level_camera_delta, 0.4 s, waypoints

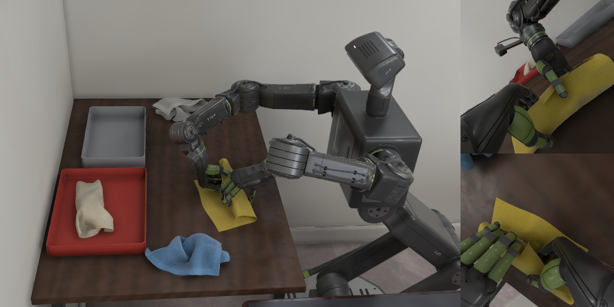R 59 1094 1451, 92 38 10, -36 92 -15, 19, tips 15 24 126, 22 60 127, 4 56 126, -13 51 122, -28 50 109. L 73 1097 1381, -28 96 -6, 94 28 17, 61, tips 18 4 124, 21 -74 126, 4 -71 126, -13 -67 123, -28 -90 109. Base. Camera 1935, 3 56 83, 100 -6 0

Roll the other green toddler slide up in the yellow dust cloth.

R501498500500500501486t500510498i499501498m500506499r500509500l500509500 L501500501500500500485t498483501i500509498m500506498r501504499l500500500
